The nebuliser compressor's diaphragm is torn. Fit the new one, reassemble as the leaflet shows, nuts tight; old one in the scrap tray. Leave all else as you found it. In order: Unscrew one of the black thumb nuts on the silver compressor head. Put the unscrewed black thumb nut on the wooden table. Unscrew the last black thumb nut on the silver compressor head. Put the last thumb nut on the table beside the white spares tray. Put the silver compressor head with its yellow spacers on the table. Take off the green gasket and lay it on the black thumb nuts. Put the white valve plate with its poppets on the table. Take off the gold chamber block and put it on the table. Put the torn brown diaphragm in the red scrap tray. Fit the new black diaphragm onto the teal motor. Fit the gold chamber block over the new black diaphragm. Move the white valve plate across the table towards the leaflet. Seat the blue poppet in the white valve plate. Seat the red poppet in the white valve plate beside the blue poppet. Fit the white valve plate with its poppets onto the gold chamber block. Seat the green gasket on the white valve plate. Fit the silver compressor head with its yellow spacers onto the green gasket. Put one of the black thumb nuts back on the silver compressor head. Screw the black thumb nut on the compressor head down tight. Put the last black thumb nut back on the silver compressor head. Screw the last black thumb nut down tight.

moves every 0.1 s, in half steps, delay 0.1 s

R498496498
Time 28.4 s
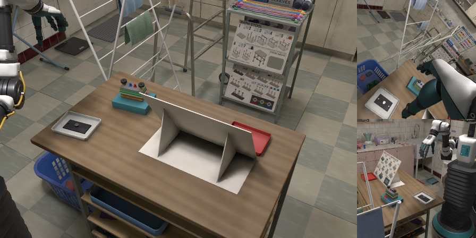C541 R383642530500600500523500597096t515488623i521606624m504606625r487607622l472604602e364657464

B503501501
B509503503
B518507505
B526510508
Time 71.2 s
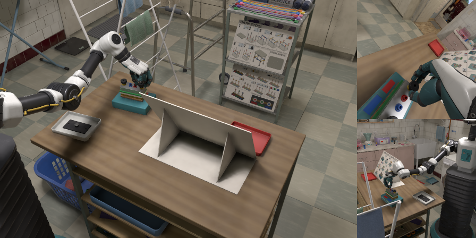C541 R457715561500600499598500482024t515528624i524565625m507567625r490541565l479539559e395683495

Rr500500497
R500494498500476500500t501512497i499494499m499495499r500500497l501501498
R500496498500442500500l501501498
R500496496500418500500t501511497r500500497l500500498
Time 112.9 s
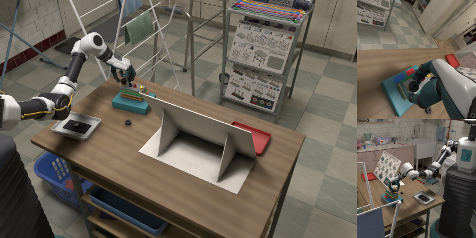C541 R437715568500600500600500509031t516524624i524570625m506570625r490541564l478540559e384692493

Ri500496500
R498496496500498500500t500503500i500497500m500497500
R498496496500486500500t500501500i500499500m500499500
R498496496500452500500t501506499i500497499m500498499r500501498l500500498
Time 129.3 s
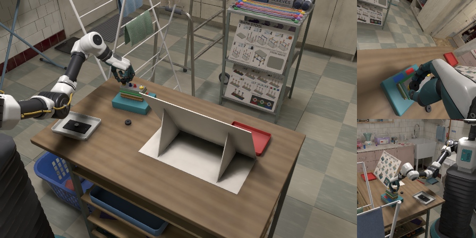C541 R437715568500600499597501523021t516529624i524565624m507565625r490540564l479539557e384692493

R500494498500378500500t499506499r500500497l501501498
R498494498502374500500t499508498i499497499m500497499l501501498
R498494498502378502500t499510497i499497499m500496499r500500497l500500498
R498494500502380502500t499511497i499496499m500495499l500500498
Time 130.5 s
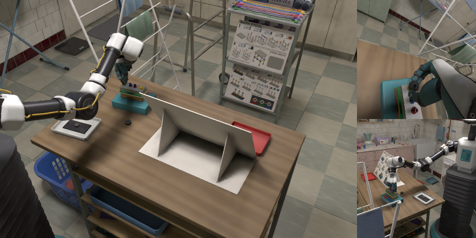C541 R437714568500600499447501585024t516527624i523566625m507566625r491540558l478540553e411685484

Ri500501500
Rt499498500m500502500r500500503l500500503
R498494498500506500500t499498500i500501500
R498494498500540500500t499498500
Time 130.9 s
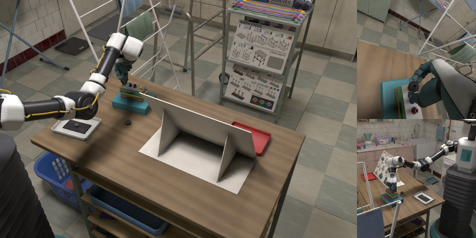C541 R437714568500600499448501585029t516525624i523568625m507569625r491540560l478540554e411685484

R498492496500576498500m500501500r500500502l500500502
R496494496500602498500
R496494498502614498500r499500502l500500502
R496496500502620500500r499500502
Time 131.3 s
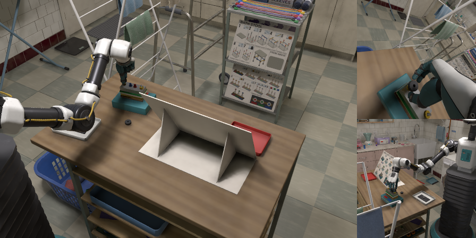C541 R437713568500600499500501600031t516524624i523570625m507570625r491540563l478540557e408694479

R496498500500622500500r500500502l500500502
R498498500498622498500r500500502
R498498498498624498500l501500501
R496498498498622498500r500501501
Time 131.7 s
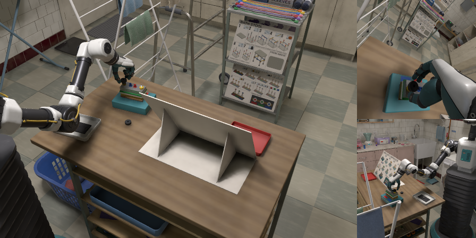C541 R437714568499600500576501565031t516524624i523570625m507570625r490540565l478540559e393700484

R496500498498612496500
R498500498498598496500t499504500i500497500m500495500l500499501
R498498498498560498500
Ri500497500m500495500
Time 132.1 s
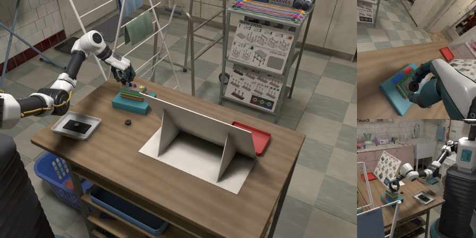C541 R437714568500600500600500497028t515526624i523568625m507568625r490540566l479539560e384689495

R498496496500500500500t500503500i500497500
R498496496500488500500t500502500i500500501
R498496498500456500500t501506499i500499500m500497499r500500498l500501498
R498496498500422500500t500504499r500500497l501500497
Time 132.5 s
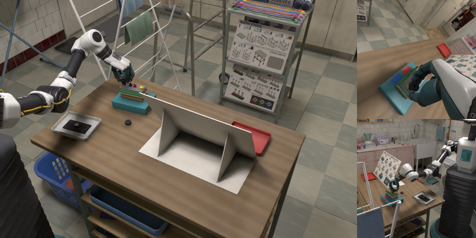C541 R437714568500600500600500499023t515528624i524566625m507565625r490540566l479539560e383687497

R498496496500396500500t500506499i500498499m500495499l501500497
R498496498500382500500t500507499i500497500r500500497l501500497
R498496498500376500500t500508498i500497499m499495498r500500497
R498496498502376500500t500509498m499494498r500500497l500500498
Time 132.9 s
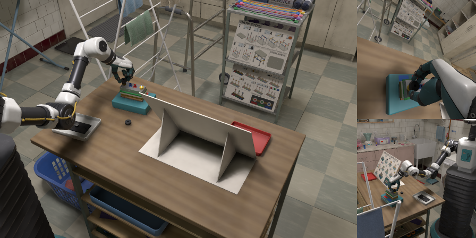C541 R437714568500600499574501567021t515529624i524565625m507564626r490540562l479539556e389698486

R498494498502380502500t500510497i499497499r500500497l500500498
R498494498500380502500t500512496i499496499m500493497l500501498
R498494500500384502500r500501497l500501498
R498494498500390504500t500511497i499495499m500492497l500501498
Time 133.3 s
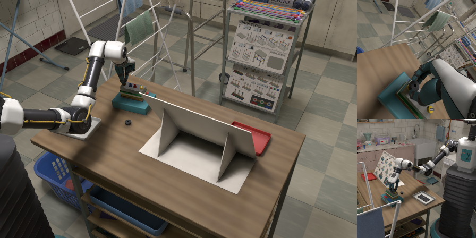C541 R437714568501600499497501600020t515530624i523565625m506564625r491540559l479540553e404697479

R496494498502404504500
R496492498502438504500r499501499l500501499
hold
hold
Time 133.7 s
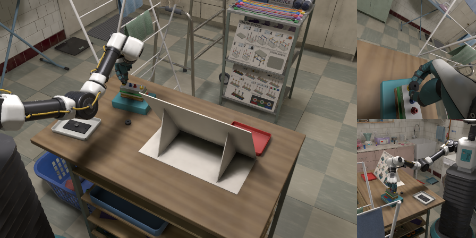C541 R437714568500600500445500583020t515529624i523564625m506563625r490541557l478541552e411685485

Rt500509498i500498500m500496499r500501499l500501499
hold
R498492498r500501499
R498484498m500495498
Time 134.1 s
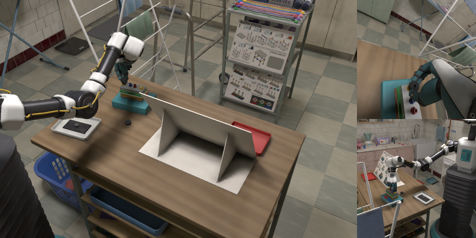C541 R437714568500600500445500583020t515529624i523564625m506564626r490542556l478542551e411684485

R495476492500502498500t500507498i500498499r500501500
R493468485500506498500t499506498i500499499m500496498r500500501l501499501
R487474467500514500500t499505499r500500502
R482488447500522500500t500507498m500495498
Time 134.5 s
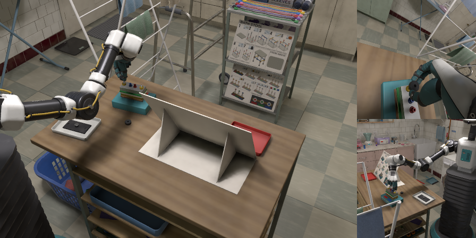C541 R436709567500600500447500585021t515529624i524565625m506564625r490543556l478542551e412685484

R474500430500528500500t500509498i499497499m500494498
R470518422500532500500t501511498r500500499
R467544416498536500500t501512497i499496499m500493497
R468572420498534502500l500501499
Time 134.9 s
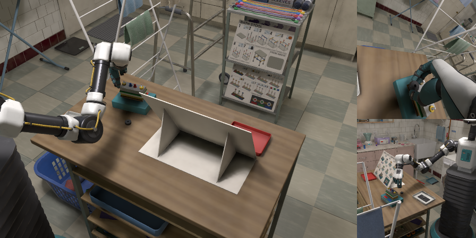C541 R431712553501600500466500594020t515530624i523564625m507564625r490543557l479541552e416697467

R473588432500528502500m499492497
R478596446500522500500
R482594455500518500500
R486568469500512500500t500510498m500493498r500501499
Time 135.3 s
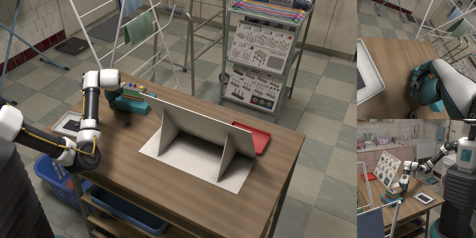C541 R426730539500600500485500599020t515530624i523564625m506564625r490543556l478542551e417708445

R493530485500506500500t500507498i500497500m500494498
Rt500508498
R498498500
Rt500507498i500498499m500495498
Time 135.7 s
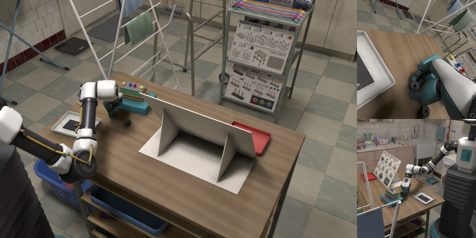C541 R425737537500600500489500599020t515529624i524564625m506564625r490543556l478542551e414712438

R498500500t500505499i500499500m500496499r500499501l500499501
R498512500m500497499r500499502l501499502
R496522500t500506499m500496499
R496524498
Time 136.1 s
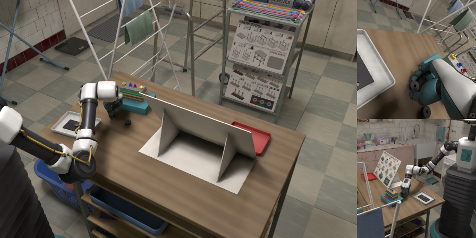C541 R425739537500600500489500599021t515529624i524565626m506564626r490542557l478541552e413712438

R498516498t500504499m500497499
R498508498t500501500i500499500m500499500
Rt500498500i500501500m500501500
R498498500t500497500i500504500m500503500
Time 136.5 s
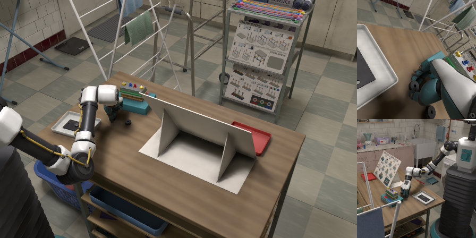C541 R425742537500600500489500599022t515528625i524565626m506565626r490542558l479541552e412713438

Rt500495500i500506500m500506500
Rt500495500i500506500m500506500r500498503l500498502
Ri500503500r500498504l501497503
Rm500501499r500500504l500499505
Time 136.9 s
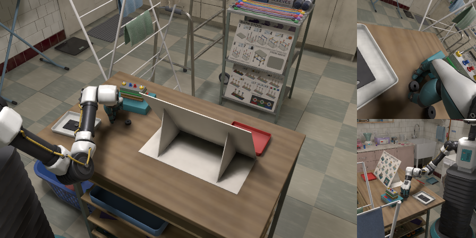C541 R425743537500600500489500599033t515523625i524571626m506571626r490541559l479540554e411714438

Rr500500504l500500504
hold
Rl500500502
Rr500500502
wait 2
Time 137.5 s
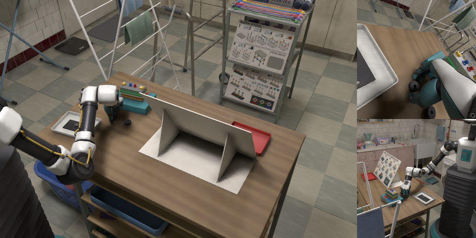C541 R425743537500600500489500599034t515522625i524571626m506571625r490541565l479539559e411714438

hold
hold
R498498500
hold
R498498500
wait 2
R498486498
R498472498
R498452500
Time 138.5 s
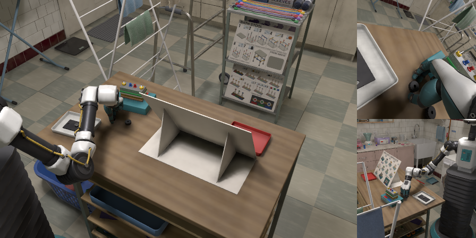C541 R425742537500600500489500599034t515522625i524571626m506571625r490541566l479539559e412713438

R496440500
R498444500
R498460498
R498480498
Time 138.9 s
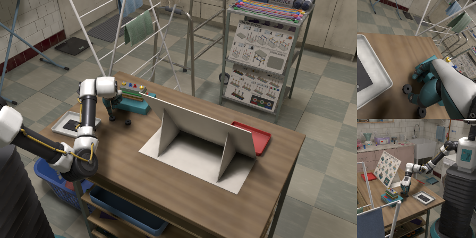C541 R425732537500600500489500599034t515522625i524571626m506571625r490541566l479539559e415710439

hold
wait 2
Rt500497501i500505501m500502501r500499501
Rt500486502i499516502m500511502r500496512l501499504
Rt500475501i498524501m499523502r498511540l501501526
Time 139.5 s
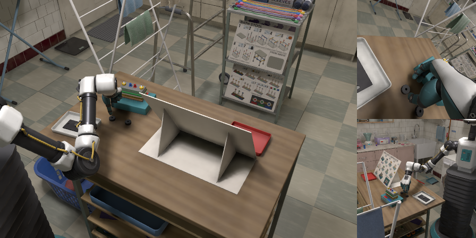C541 R425730537500600500489500599036t514521625i524572626m506571625r490541566l479539559e416710439

Rt501472497i497527497m498529499r496541553l497524546
Rt501479496i498518496m498524498r497566539l491557539
Rm499513498r499549516l492558517
Rr501528500l496540497
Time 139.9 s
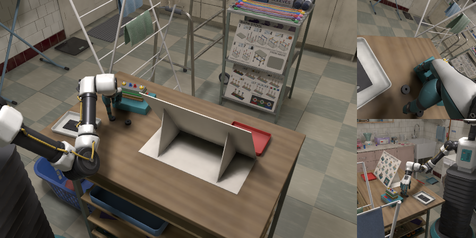C541 R425730537500600500489500599095t515492624i521603625m504602626r487577622l475563607e416710440

Ri500501500r501511498l500517494
hold
R498494500t500508502i500494502m500495500r500497499l501498501
R500476504500502500500t500518502i500483502m500488500r500488500l501491505
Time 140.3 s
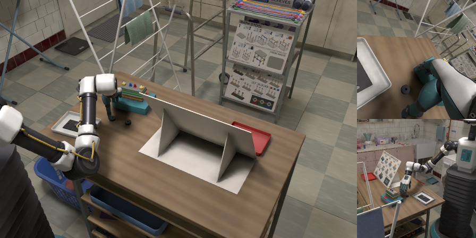C541 R425730537500600500489500599096t515488623i521606624m504606625r488606622l472604603e416710440

R505454510500506500500i500485501m500488500r500488500l500490505
R514428519500510500500t500512500i500490499m500488500r500488500l500490504
R520410530500514500500t500503499i500498499m500489500r500489500l500492502
R536418551500524500500t500504500i500496500m500495500r500495500l500496501
